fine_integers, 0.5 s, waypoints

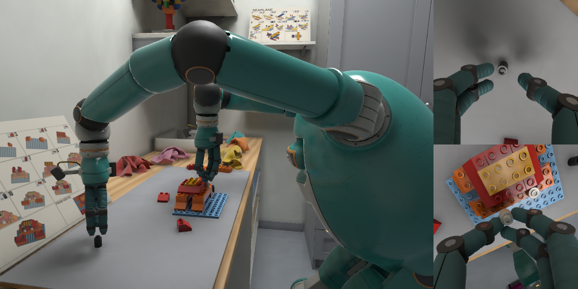R 407 38 108, 2 -13 -99, -40 -91 11, 1, tips 0 -11 145, 12 14 147, -12 0 143. L 601 292 58, -2 6 -100, 48 -88 -6, 29, tips 0 24 146, 12 -22 146, -12 -23 147. Base. Camera 259 883 338, 14 -98 -16, -99 -14 1
40674,3763,10773,29549,-6140,638,74,0,-1066,14450,1152,1399,14747,-1152,35,14307,60071,29205,5829,-29825,-7619,145,2875,0,2356,14557,1151,-2190,14636,-1151,-2267,14686,0,0,0

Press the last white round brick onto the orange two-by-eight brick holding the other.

40815,3742,9791,29128,-6046,843,0,0,-38,14011,1152,-19,14237,-1151,25,14271,60063,29194,5842,-29831,-7543,118,2939,0,2402,14608,1151,-2177,14642,-1152,-2300,14694,-36,-32,-2
